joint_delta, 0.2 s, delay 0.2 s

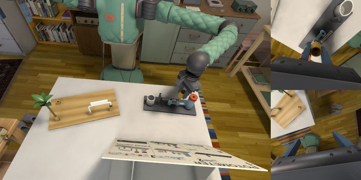R joints 128 55 -100 106 117 -105 53, 654 -312 401, 0 0 -100, 0 -100 0, 110. L joints 93 70 -86 106 93 -96 -24, 710 469 128, 0 1 -100, -87 -49 -1, 33. Torso joints 446. Camera 1210 258 713, -63 -4 -77, -14 99 6

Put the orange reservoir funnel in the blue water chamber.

R501501500501500500500500 L507500490501501505501519 T501
